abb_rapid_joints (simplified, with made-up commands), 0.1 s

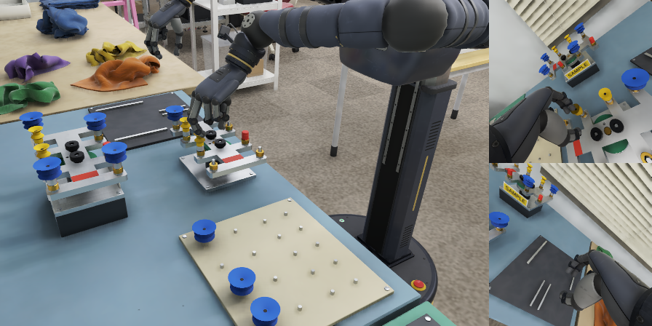R joints 115 74 -112 112 -107 61 -136, 535 -348 183, 0 0 -100, 100 0 0, 37, tips 15 21 124, 24 72 125, 6 73 125, -10 40 66, -21 39 59. L joints 100 22 -105 99 59 -73 90, 586 37 134, 2 -1 -100, -100 -10 -2, 35, tips 15 -21 125, 23 -71 125, 7 -72 126, -10 -40 66, -21 -39 60. Torso joints 647. Base. Camera 934 791 547, -42 -74 -52, -87 49 1
T_ROB_R: MoveAbsJ [114.8,73.6,-111.9,112.3,-107.4,60.8,-135.9], v10, fine, tool0;
T_ROB_R: g_MoveTo 36.7;
T_ROB_R: Set_thumb [15.0,20.9,124.3];
T_ROB_R: Set_index [23.8,72.5,125.0];
T_ROB_R: Set_middle [6.3,72.6,125.0];
T_ROB_R: Set_ring [-9.7,40.0,65.8];
T_ROB_R: Set_little [-20.9,39.4,59.1];
T_ROB_L: MoveAbsJ [100.4,22.0,-105.4,98.7,59.0,-73.5,90.5], v10, fine, tool0;
T_ROB_L: g_MoveTo 35.5;
T_ROB_L: Set_thumb [15.0,-21.4,124.8];
T_ROB_L: Set_index [23.1,-71.3,124.9];
T_ROB_L: Set_middle [6.6,-72.5,125.7];
T_ROB_L: Set_ring [-9.7,-40.2,65.7];
T_ROB_L: Set_little [-21.0,-39.2,59.6];
Set_torso [647.4];
Set_base [0.0,0.0,0.0];

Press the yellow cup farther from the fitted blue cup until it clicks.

T_ROB_R: MoveAbsJ [114.7,73.2,-111.9,111.8,-107.2,60.7,-136.1], v20, fine, tool0;
T_ROB_R: g_MoveTo 36.8;
T_ROB_R: Set_thumb [14.9,20.7,124.1];
T_ROB_R: Set_middle [5.9,72.7,125.9];
T_ROB_R: Set_ring [-9.8,39.9,65.7];
T_ROB_R: Set_little [-21.4,39.6,58.6];
T_ROB_L: MoveAbsJ [99.2,21.6,-106.0,97.8,58.9,-72.9,90.2], v100, fine, tool0;
T_ROB_L: g_MoveTo 36.1;
T_ROB_L: Set_thumb [15.1,-20.6,124.8];
T_ROB_L: Set_index [23.5,-72.6,125.6];
T_ROB_L: Set_middle [6.7,-72.4,125.7];
T_ROB_L: Set_ring [-9.8,-40.2,65.7];
T_ROB_L: Set_little [-20.7,-39.3,59.7];
